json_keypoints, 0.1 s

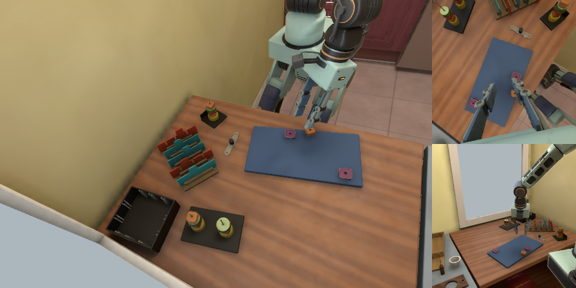R 351 203 149, 25 -12 -96, -45 -90 0, 42. Base. Camera 794 404 689, -32 -51 -80, -67 72 -19
{"arm": {"points": [321.7, 218.3, 263.9, 365.3, 231.2, 148.6, 337.6, 175.5, 148.7]}, "base": [0.0, 0.0, 0.000]}

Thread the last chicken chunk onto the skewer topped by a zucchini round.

{"arm": {"points": [286.8, 223.0, 236.2, 330.7, 230.8, 120.5, 296.4, 178.8, 120.7]}, "base": [-0.1, 0.1, 0.000]}
